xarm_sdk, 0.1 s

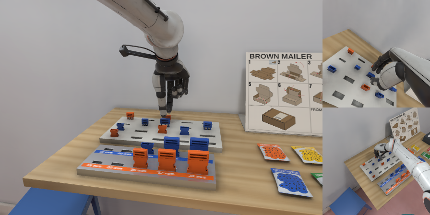R 735 -279 84, 2 0 -100, 99 -12 2, 23, tips 21 45 177, 34 88 178, 9 89 178, -14 57 94, -30 55 85. Base. Camera 3 -318 318, 95 7 -30, 7 -100 -1
arm.set_servo_cartesian([734.7, -278.6, 84.4, 178.9, -0.1, 83.0])
arm.set_gripper_position(141)
arm.move_thumb(21.3, 44.7, 176.5)
arm.move_index(33.5, 88.4, 177.8)
arm.move_middle(9.3, 88.9, 178.0)
arm.move_ring(-14.0, 56.7, 94.0)
arm.move_little(-30.0, 55.2, 84.6)
base.move(0.0, 0.0, 0.0)

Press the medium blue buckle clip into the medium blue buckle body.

arm.set_servo_cartesian([746.4, -281.6, 74.2, 177.8, 0.1, 82.9])
arm.set_gripper_position(140)
arm.move_thumb(21.4, 44.6, 176.5)
arm.move_index(33.5, 87.6, 177.9)
arm.move_ring(-14.1, 56.8, 93.4)
arm.move_little(-29.7, 55.6, 84.5)
